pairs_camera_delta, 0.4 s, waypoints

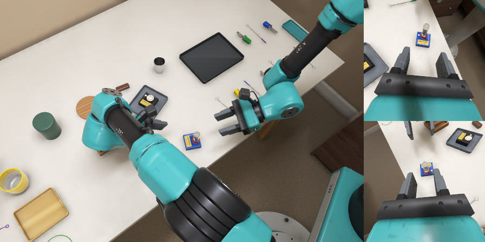R 118 10 861, -91 34 25, -22 -88 42, 40. L -54 45 848, 80 10 60, 21 88 -43, 60. Camera 872, 5 -44 -90

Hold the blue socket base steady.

done
